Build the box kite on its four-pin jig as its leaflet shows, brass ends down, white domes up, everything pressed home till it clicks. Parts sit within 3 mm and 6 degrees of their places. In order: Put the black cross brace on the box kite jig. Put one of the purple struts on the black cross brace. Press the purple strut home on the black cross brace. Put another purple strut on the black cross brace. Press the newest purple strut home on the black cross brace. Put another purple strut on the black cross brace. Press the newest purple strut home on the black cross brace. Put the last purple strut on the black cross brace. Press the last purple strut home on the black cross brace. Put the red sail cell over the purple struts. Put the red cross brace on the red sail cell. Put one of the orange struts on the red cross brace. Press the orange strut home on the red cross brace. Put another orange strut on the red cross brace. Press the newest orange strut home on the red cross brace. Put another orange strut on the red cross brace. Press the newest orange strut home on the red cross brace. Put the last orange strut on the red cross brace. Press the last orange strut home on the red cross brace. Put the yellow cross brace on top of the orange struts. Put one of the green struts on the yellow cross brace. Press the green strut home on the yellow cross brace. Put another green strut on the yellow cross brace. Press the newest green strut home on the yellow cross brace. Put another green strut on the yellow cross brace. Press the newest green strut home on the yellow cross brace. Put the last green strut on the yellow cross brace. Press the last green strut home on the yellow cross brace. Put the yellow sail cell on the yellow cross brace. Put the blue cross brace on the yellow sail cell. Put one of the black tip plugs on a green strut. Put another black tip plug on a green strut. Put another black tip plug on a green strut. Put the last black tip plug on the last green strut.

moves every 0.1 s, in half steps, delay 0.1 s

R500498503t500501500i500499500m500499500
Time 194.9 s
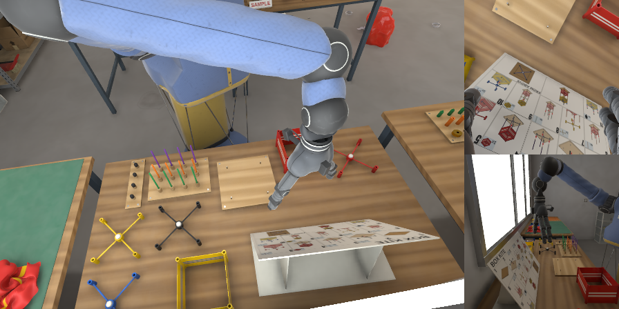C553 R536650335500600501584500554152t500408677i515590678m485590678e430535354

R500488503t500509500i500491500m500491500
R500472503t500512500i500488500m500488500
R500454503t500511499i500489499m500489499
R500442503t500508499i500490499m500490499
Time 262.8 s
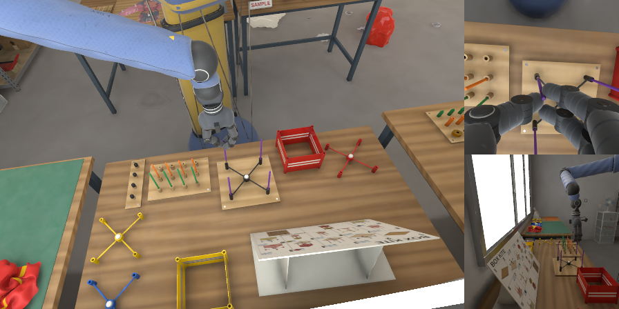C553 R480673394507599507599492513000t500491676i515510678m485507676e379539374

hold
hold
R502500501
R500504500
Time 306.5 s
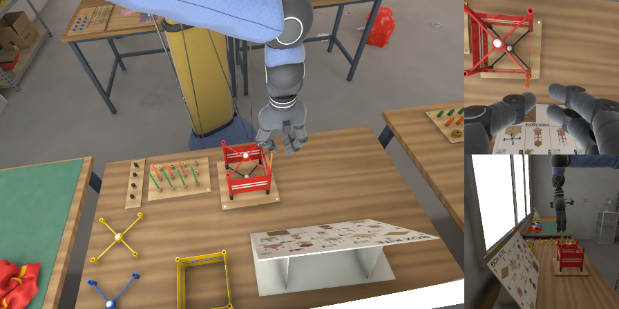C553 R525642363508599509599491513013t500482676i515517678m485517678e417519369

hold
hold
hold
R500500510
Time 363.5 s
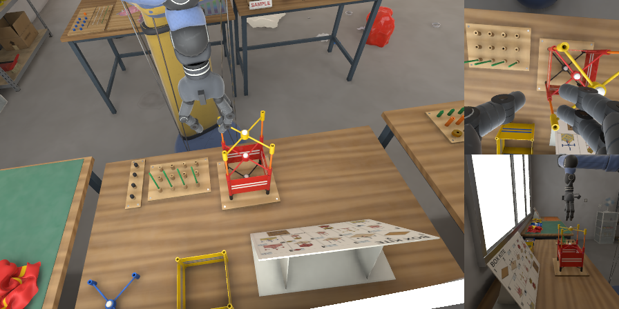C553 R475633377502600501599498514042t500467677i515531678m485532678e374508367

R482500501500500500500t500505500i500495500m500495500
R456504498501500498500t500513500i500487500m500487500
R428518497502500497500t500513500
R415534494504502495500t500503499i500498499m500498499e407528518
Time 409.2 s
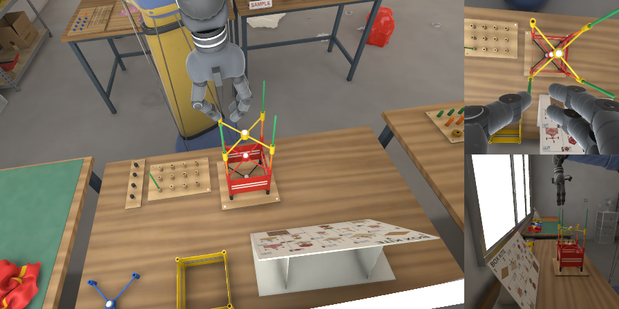C553 R487604362506600508599493513019t500476678i515518678m485517678e377489371

R405518514e413516510
R404542511t500503499e413536507
R416564510e427542505
R427574511t500501500e433552503
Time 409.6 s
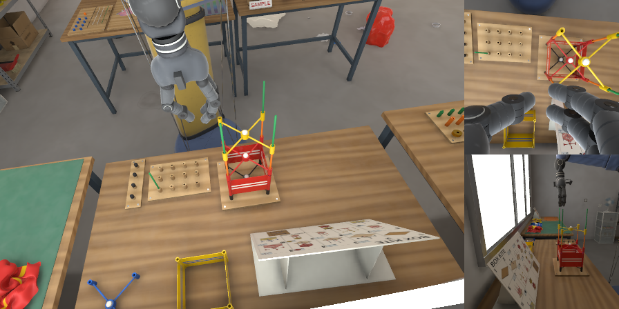C553 R467612364507599508599492513014t500481676i515518678m485517678e359494373

R432576512e436564503
R430576511e435560507
R427578511e437552511
R427578511e440546514
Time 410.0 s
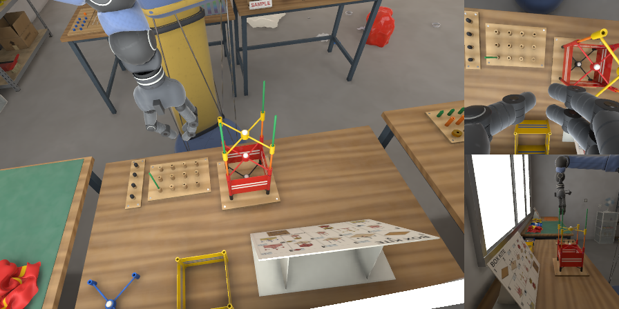C553 R451629366506600508599493513014t500481677i515518678m485517678e346506375

R430578511e443546514
R430578511e441546517
R430578511498500499500e443546521
R430578511e444546522
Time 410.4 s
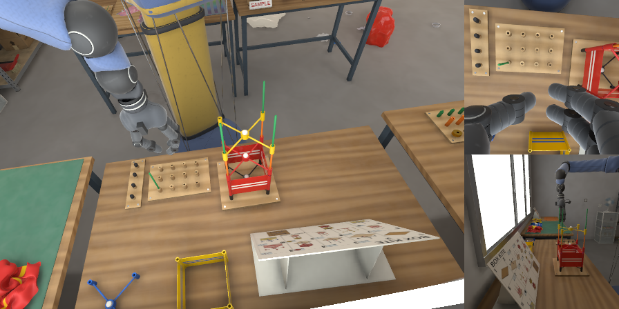C553 R436647367506599508599493513014t500481677i515518678m485517678e334515378

R428576510e453540521
R428576510
R431576509
R436572510
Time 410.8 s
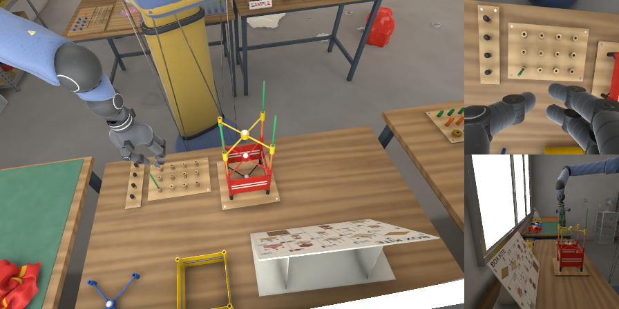C553 R420664369506599508599493513014t500481677i515518678m485517678e324523383

R454558507
R475542506
R492522504
hold
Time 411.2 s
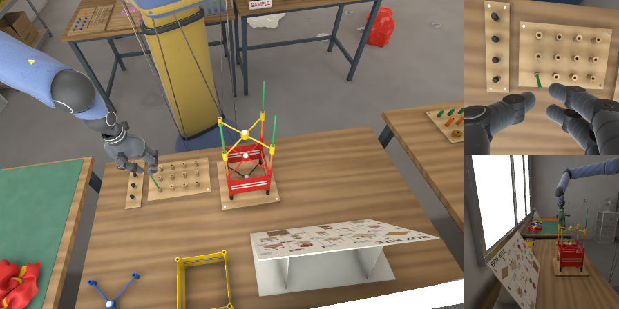C553 R414675369507599508599492513014t500481677i515518678m485517678e321528385

hold
hold
R499512504
R500528503498500499500
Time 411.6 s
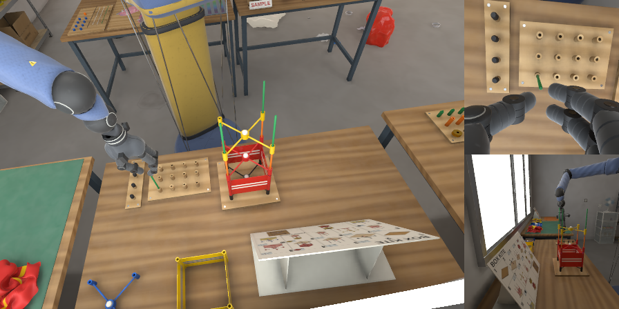C553 R414676370507600507599492513014t500481677i515518678m485517678e321529385

R502536501e487556510
R502532501
R499532504
R502526504
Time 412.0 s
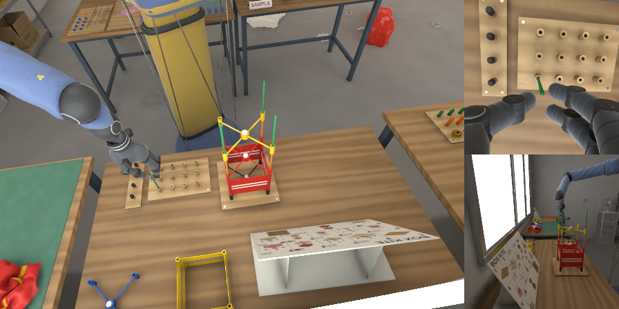C553 R414683369507600507599492513014t500481677i515518678m485517678e320537385

R502512504
R500502503
hold
hold
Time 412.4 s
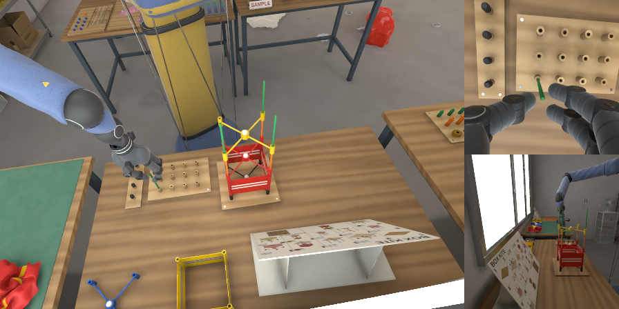C553 R414686369507600507599492513014t500481677i515518678m485517678e321538385

Rt500505500i500494499m500496500
R503496502
Rt500505500i500494500m500496500
Rt500505500i500496500m500495500
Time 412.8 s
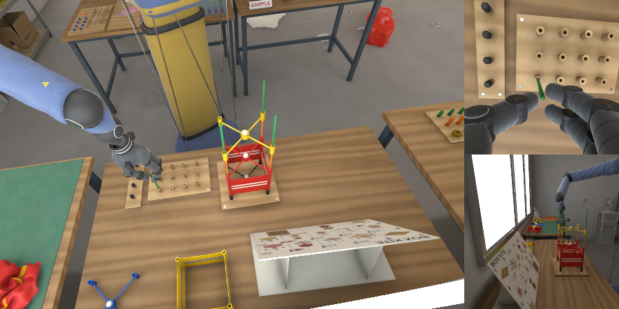C553 R414685369507600507599492513005t500486677i515512678m485514678e321538385

Rt500505500i500496500
Rt500505500i500495500m500495500
Rt500501500i500499500m500499500
R500498503t500503498i500497498m500499499
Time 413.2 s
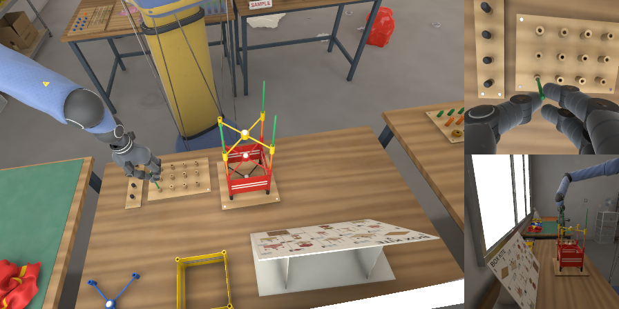C553 R414685369507600507599492513000t500490677i515510679m485509678e321538385

Rt500505497i500495497m500498498
R500494503
R500478503m500497499
R502458504m500498500
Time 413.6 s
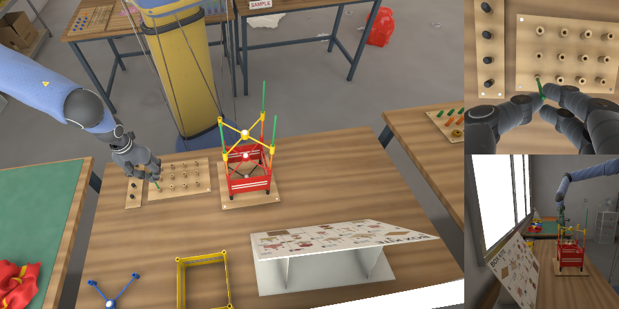C553 R414684369507600507599492513000t500491676i515510678m485507676e320537385

R505442504i500495498
R512434507e492476504
R536424516e508470493
R558418523e527472483
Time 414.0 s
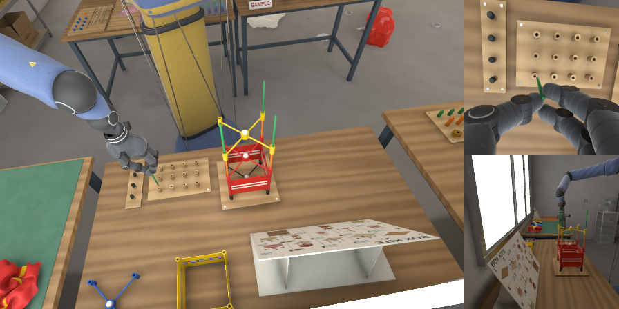C553 R417670371508600506599492513000t500491676i515510678m485506676e319532386

R571416526e536472477
R572416529
R572414529
R572416529
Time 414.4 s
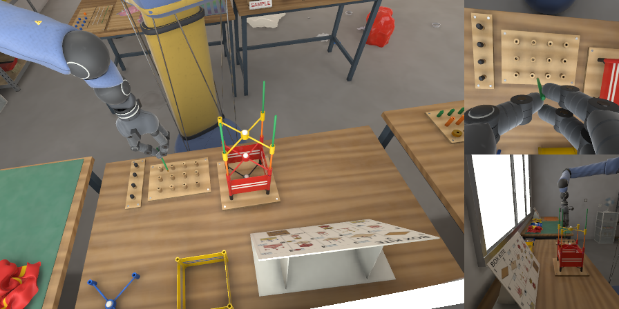C553 R432653376507600506599492513000t500491676i515510678m485506677e327526381

R570416528e550460476
R569416529
R573414527
R572416529
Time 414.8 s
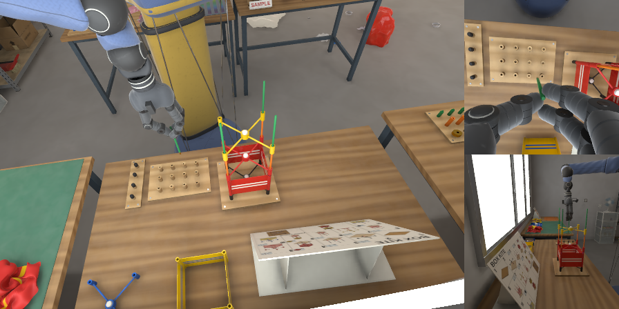C553 R447635382507600506599492513000t500491676i515510678m485506677e339517376

R570416528e559458483
R570416528e558454485
R570414528e561454487
R572416529e560450489
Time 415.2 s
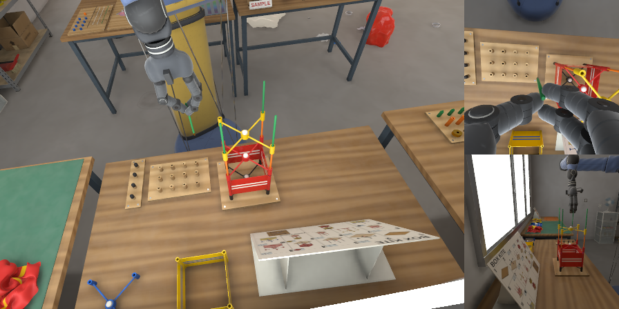C553 R464615388507600506599492513000t500491676i515510678m485506677e352507372

R579432532e576426494
R581450534e587408500
R564482525e571440500
R539508516
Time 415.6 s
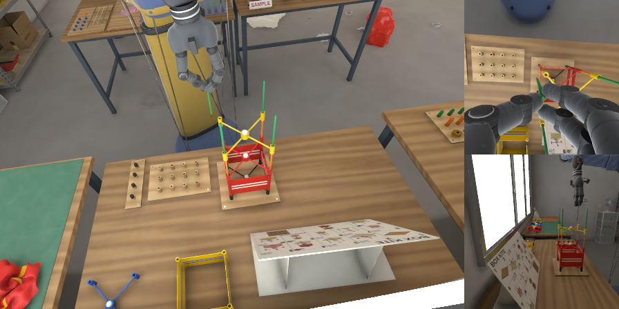C553 R478607393507600506599493513000t500491676i515510678m485506677e370490372

R514514508
hold
R498498503
hold
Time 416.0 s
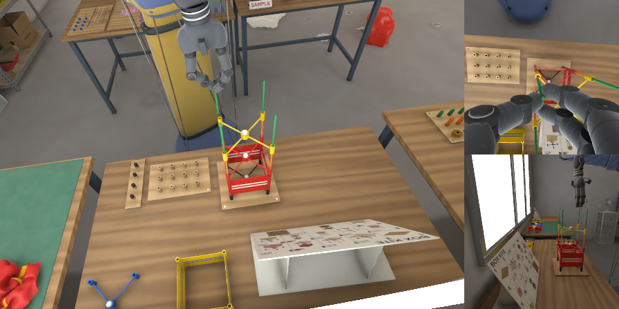C553 R480609394507599507599492513000t500491676i515510678m485506677e372492371

hold
hold
R503498502
R503498502
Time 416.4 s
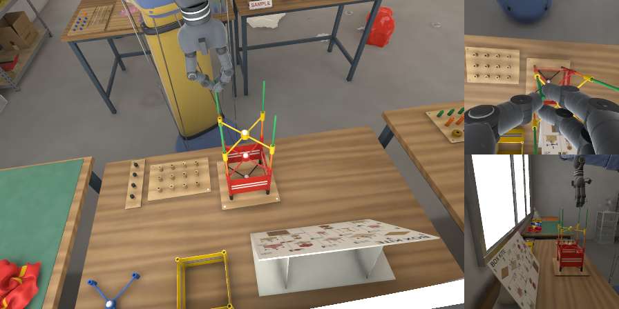C553 R480609394507600507599492513000t500491676i515510678m485506677e372492371

hold
hold
hold
R500502503502500501500
R500506503
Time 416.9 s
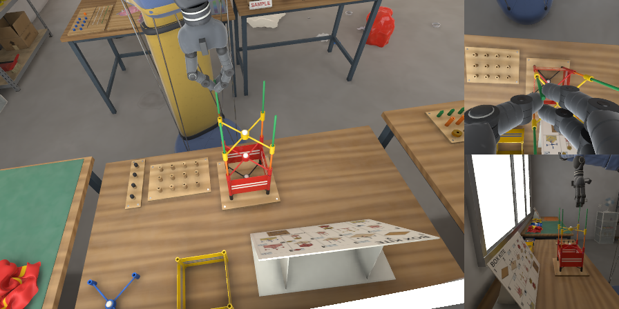C553 R480609394507599507599492513000t500491676i515510678m485506677e373492371

R500508503502500501500
R500508503
R502508504
R502508504
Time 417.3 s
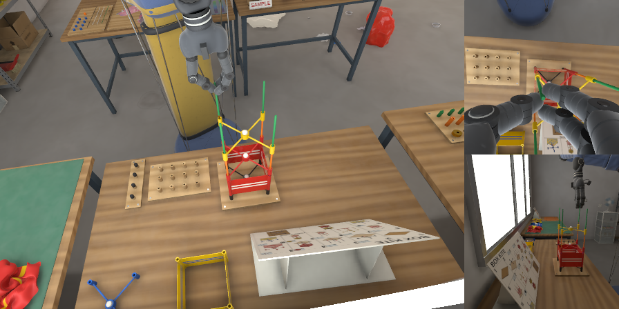C553 R480612394506599508599493513000t500491676i515510678m485506677e373493370

R500506503
R500506503
R502508504
R502508504
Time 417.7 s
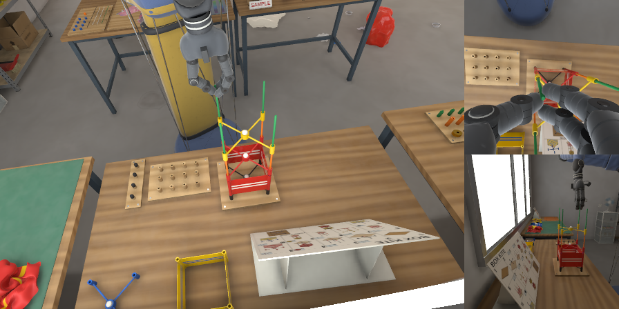C553 R480614394506599508599493513000t500491676i515510678m485506677e374495370

hold
hold
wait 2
R499498504
R498498503
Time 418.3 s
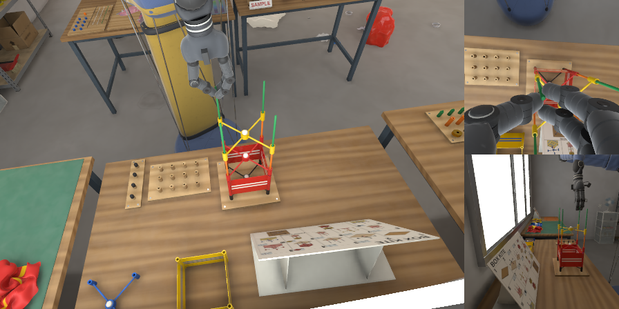C553 R480615394507599508599492513000t500491676i515510678m485506677e374495370

hold
R500496503
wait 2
R502500504t500502499
Rt500501500i500498500
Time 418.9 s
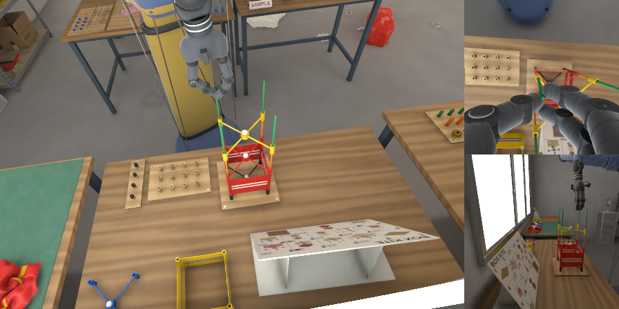C553 R480615394507599508599492513000t500491676i515510678m485506677e373495370

Rt500499500i500501500m500501500
Rt500498500i500502500m500503500
Rt500497499i500504499m500504500
R500496503t500496500i500504500m500505500
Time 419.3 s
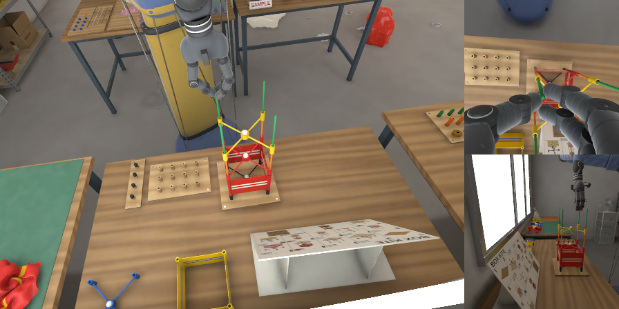C553 R480615394507599508599492513000t500488676i515512678m485508676e373495370

R500482503t500494500i500506500m500507501
R502468504i500504500m500507501e491482505
R506460502t500496500e497476508
R512460502t500498501m500503501
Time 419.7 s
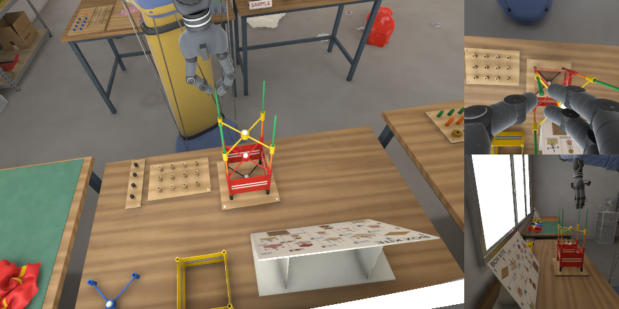C553 R480610394507599508599492513011t500482676i515517678m485516677e373492371

R523474500
R528490497
R520500498
hold
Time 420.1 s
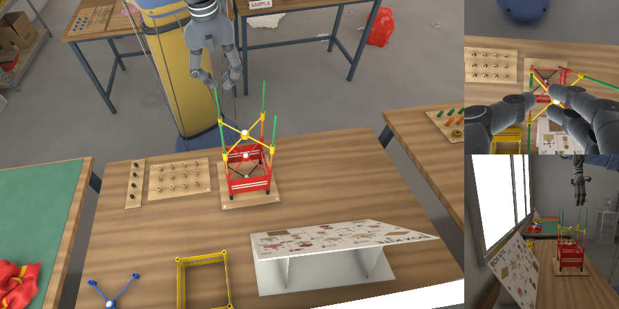C553 R485607393506599508599493513013t500481677i515517678m485517678e377490371

hold
hold
hold
hold
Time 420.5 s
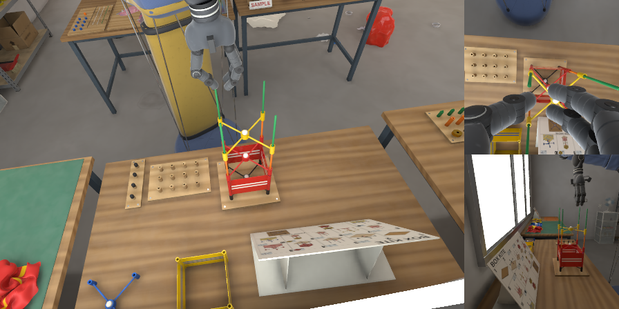C553 R485607393507599508599492513013t500481677i515517678m485517678e377490371

R503500512
R500504526
R500506528
R499506517
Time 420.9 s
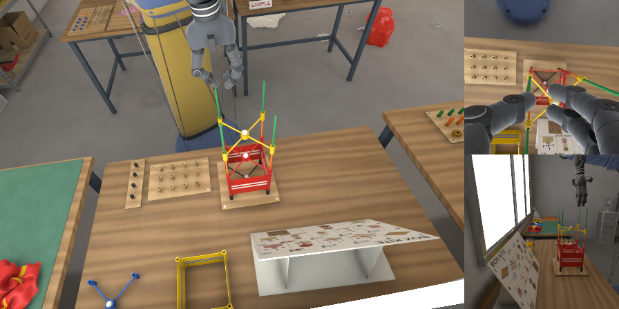C553 R485608396506599508599493513013t500481677i515517678m485517678e378491371

R501504506
R500506503t500499500
hold
Rt500497501
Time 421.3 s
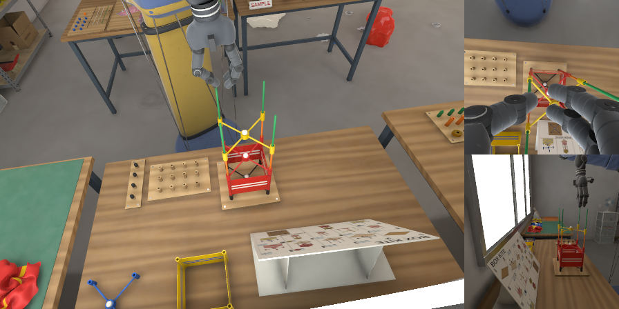C553 R485609397506599508599493513010t500484675i515517678m485517678e378491370

R502504501t500496502
R502506501t500495502
Rt500494502
Rt500493502
Rt500493503
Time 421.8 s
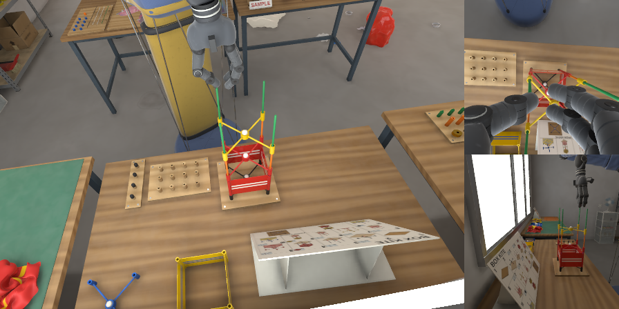C553 R485609396506599508599493513010t500484675i515517678m485517678e378492370

Rt500493503
Rt500493503
Rt500492503
hold
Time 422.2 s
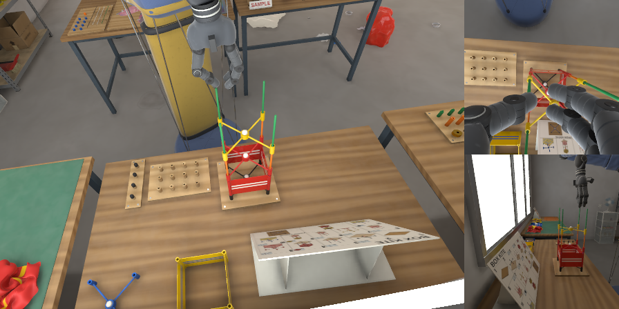C553 R485609396506599508599493513012t500482675i515517678m485517678e378491370

Rt500492504
hold
hold
hold
hold
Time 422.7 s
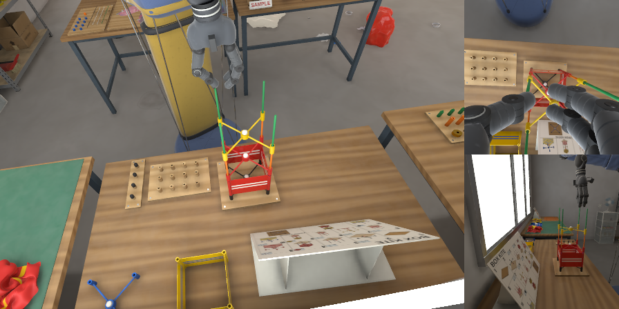C553 R485609396506600508599493513014t500480677i515517678m485517678e378491370

hold
Rt500495502
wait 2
R500496503t500486502i500509501m500509500
R500492503t500475501i500517501m500517500
R500476503t500466498i500524500m500524500
R500458497t500462495i500526500m500527500
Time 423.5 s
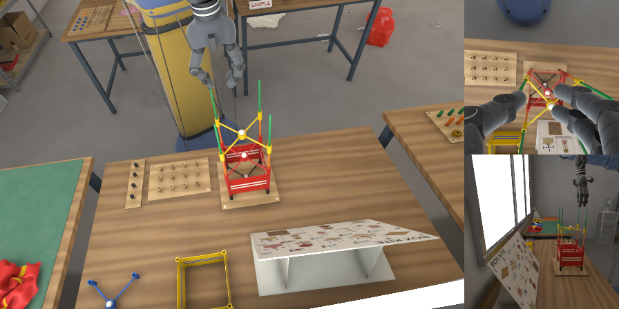C553 R485607396506599508599493513052t500457678i515532678m485532678e378491371

R493462467t500475497i500527500m500528500
R488478432499500502500t500484500i500528500m500528500e478494505
R485492406t500486501i500528499m500527499e476498504
R484500398t500481501i500527499m500527499e480504502
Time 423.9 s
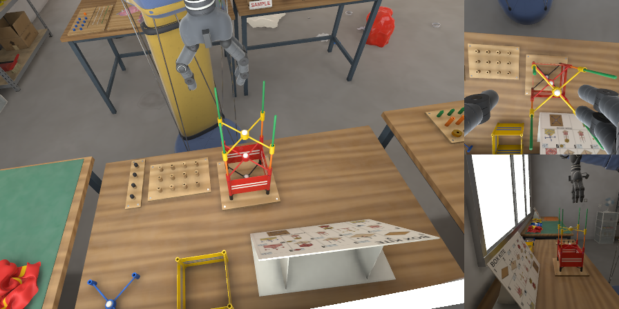C553 R483601383506599508599493513115t500428676i515566679m485566679e373488372

R483504397498500503500t500482501i500520500m500520500
R481504398496500502500t500488501i500512500
R483504399i500508500m500508500
R481504398496502502500t500496500e501504498
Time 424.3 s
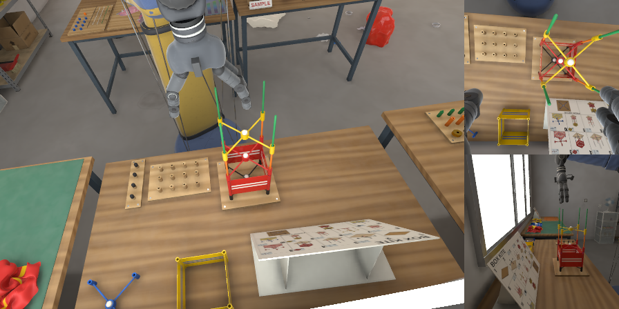C553 R479603360505600508599494513152t500410677i515588678m485587678e370490372

R483506399t500498500
R484508401496500502500
R485524404493500502500
R485540406
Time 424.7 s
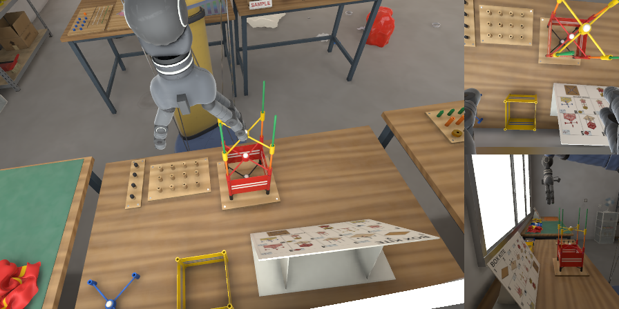C553 R475606338504600506599495513152t500408677i515591678m485591678e373492371

R487560420496500502500e530532488
R488574432496500502500e534538486
R492584443e532548485
R491588447494500501500e532556485
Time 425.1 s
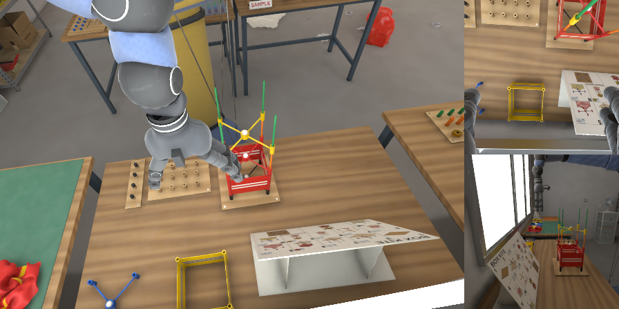C553 R472624320503600505599497513152t500408677i515591678m485591678e379499368

R490590448e534558486
R493590448494500501500
R494590449
R494590449496500502500
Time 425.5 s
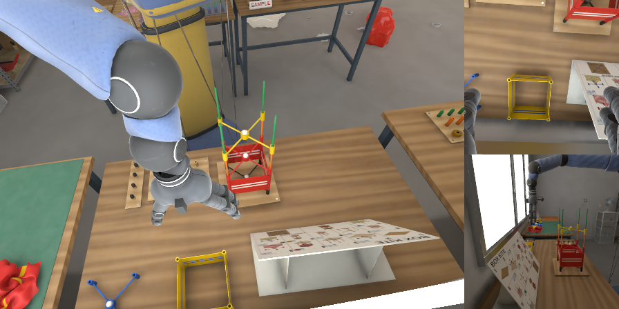C553 R470642309502600504599498513152t500408677i515591678m485591678e387511366

R493590448494500501500
R493590448494500501500e539588493
R491590450e546590493
R491590450496500502500
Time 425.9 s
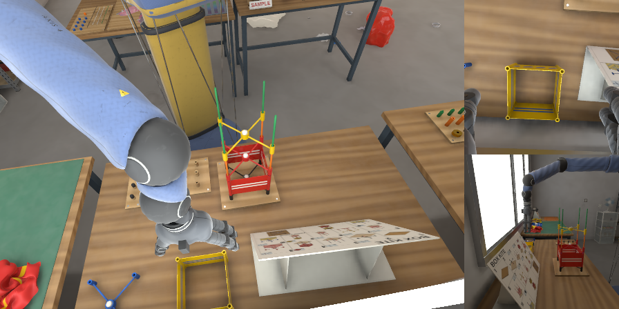C553 R467662297501600503599499513152t500408677i515590678m485591678e395526365

R494586449494500501500
R496582453494500501500
R496566469
R501548486
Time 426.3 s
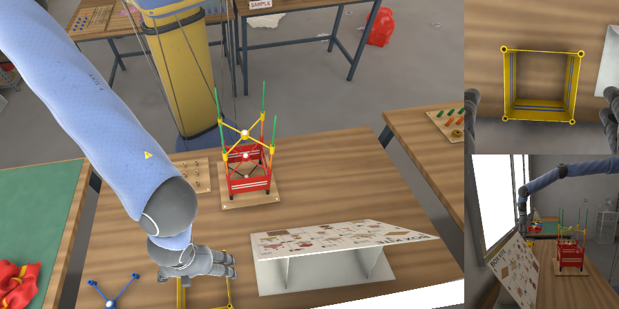C553 R466679287500600502599500513152t500408677i515590678m485591678e407541366

R501524496
hold
hold
hold
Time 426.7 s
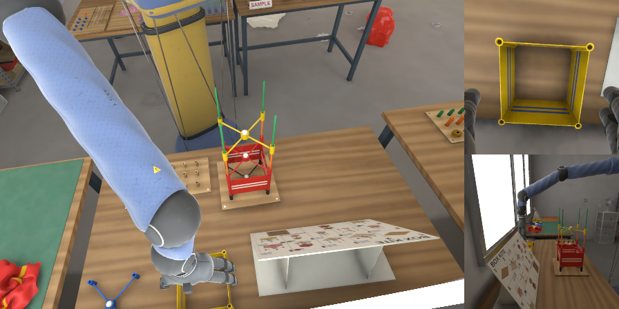C553 R466683286500600501599500513152t500408677i515590678m485591678e409544366

R502516507
R502534507497500500500
R501542508
R501538506
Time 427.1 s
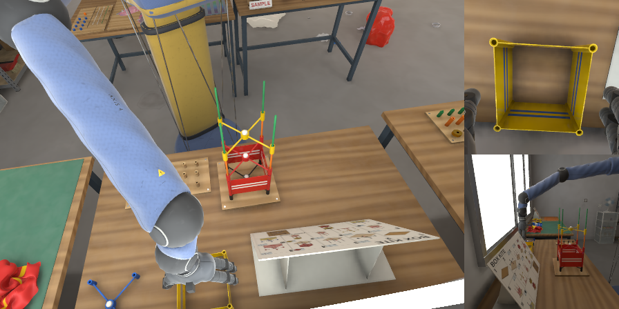C553 R466689287500600500599500513152t500408677i515590678m485591678e410548367

R499534504
R499528504
R500514503
hold
